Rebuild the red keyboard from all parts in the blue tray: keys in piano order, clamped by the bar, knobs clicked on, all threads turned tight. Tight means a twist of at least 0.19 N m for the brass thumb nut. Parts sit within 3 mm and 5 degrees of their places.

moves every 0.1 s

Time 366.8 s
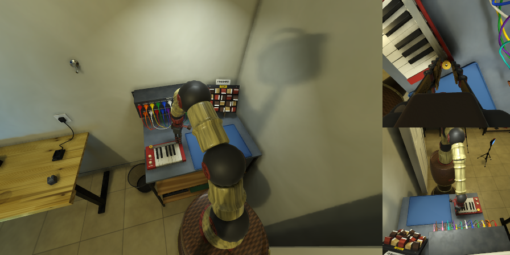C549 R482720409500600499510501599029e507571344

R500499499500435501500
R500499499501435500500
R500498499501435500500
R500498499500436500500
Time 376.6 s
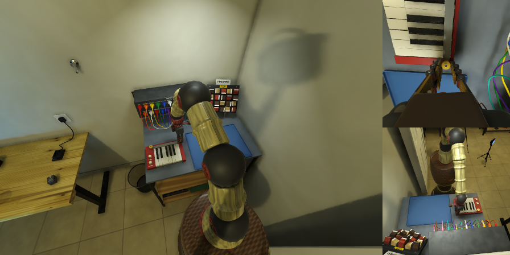C549 R482721409500600500467500595023e507572344

R501498498500524500500
R501498498500538500500
R501498498500553500500
R501498498499562500500
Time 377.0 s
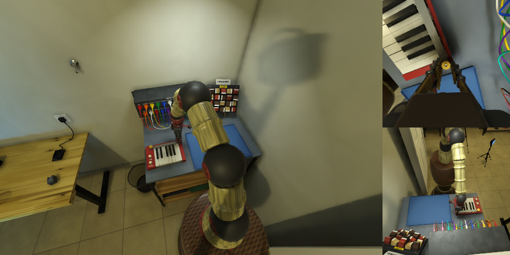C549 R482721409500600500517500599023e507572344

R501498498499564500500
R501498498499565500500
R501498498499565500500
R501498498499564500500
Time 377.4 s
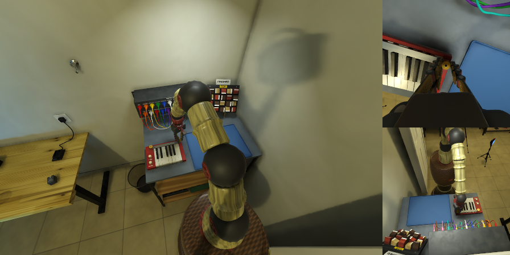C549 R482721409500600500581500558023e507572344

R501498498499564500500
R501498498500565500500
R500498498500565499500
R500498498500565499500
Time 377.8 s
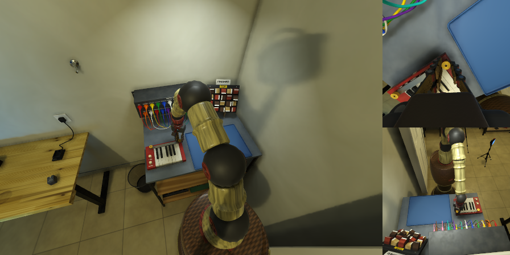C549 R482721409500600500593500463023e507572344

R500498498499562500500
R501498498500548500500
R501498499500533500500
R501498499500523500500
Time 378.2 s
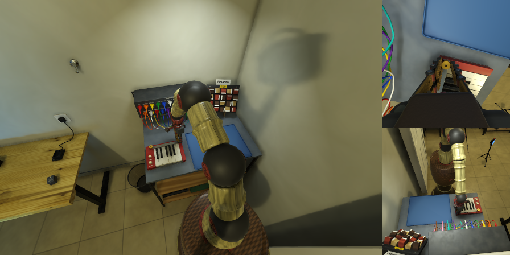C549 R482721408500600500549500413023e507572344

R501498499500521500500
R501498499500521500500
R500498499500524500500
R500498499500538500500
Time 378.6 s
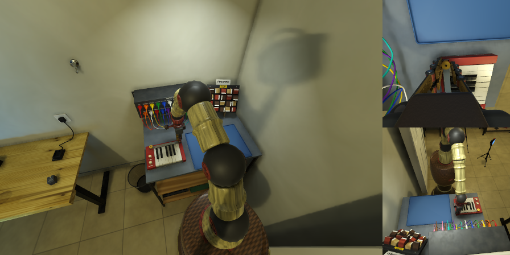C549 R482721408500600500520500402023e507572344

R500498499500553500500
R501498499500562500500
R501498499499561500500
R501498499499543500500
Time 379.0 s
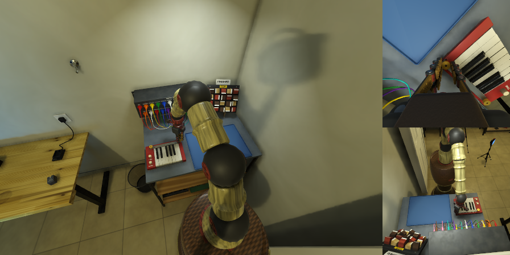C549 R482721409500600500446500416023e507572344

R501498499500523499500
R501498499500511499500
R501498499500509500500
R501498499500509500500
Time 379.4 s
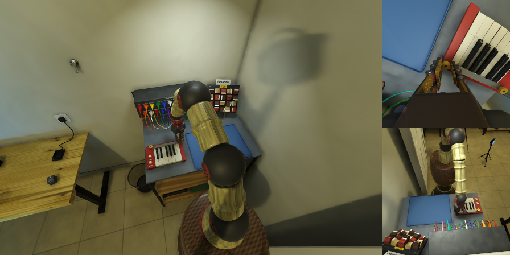C549 R482721409500600500427500432023e507572344

R501498499500507500510
R501498499500495500506
R501498499500480500500
R501498499500460500500
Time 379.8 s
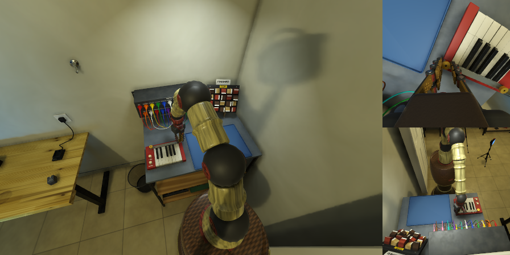C549 R482721408500600500431500428024e507572344

R501498499500445500500
R501499499500437500500
R500499499500436500500
R500499499500436501500
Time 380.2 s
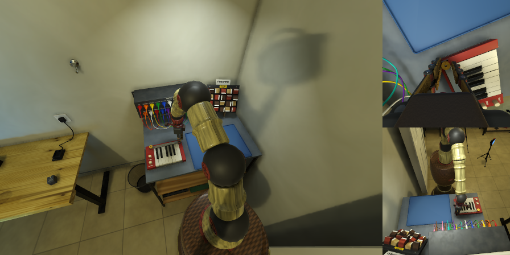C549 R482721408500600500504500400029e507572344

R500498499500436501500
R501498499500435500500
R501498500500435500500
R501498500500435500500
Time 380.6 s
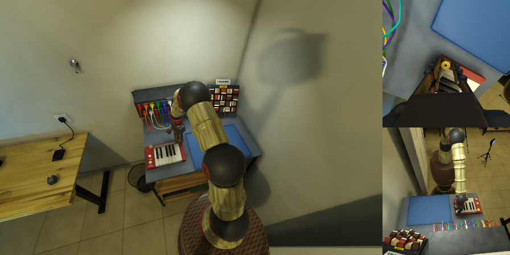C549 R482721408500600500573500432029e507572344

R501498500500436501500
R501498499500436501500
R501499499500436501500
R500499499500435500500
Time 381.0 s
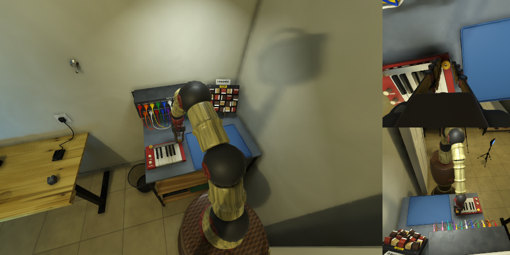C549 R482721409500600500599500513029e507572344

R500499499501435500500
R500498499501435500500
R500498499500436500500
R500498500500436500500
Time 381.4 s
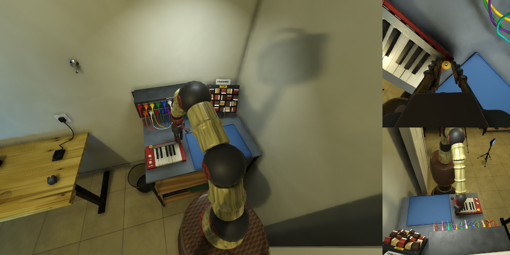C549 R482721409500600500542500591029e507572344

R500498500500435501500
R501499499500435501500
R500498499500435500500
R500498498501436500500
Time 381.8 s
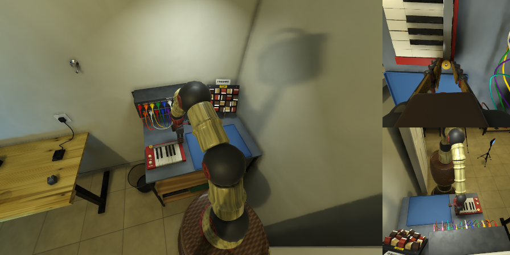C549 R482721409500600499456501590029e507572344

R500498498500436500500
R501499498500436501500
R500499500500438501491
R500498499500450501500
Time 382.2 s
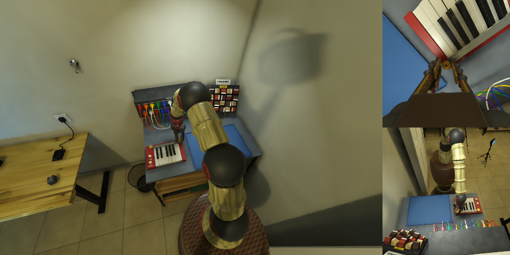C549 R482721409500600499403500524029e507572344

R500498499500465500500
R501498499501482500500
R501499499501493500500
R501498499500499500500
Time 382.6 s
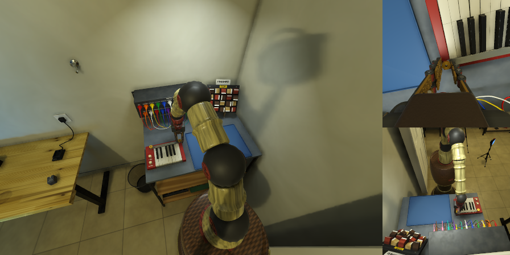C549 R482721409500600500400500491024e507572344

R501498499
hold
R501498499500500500495
hold
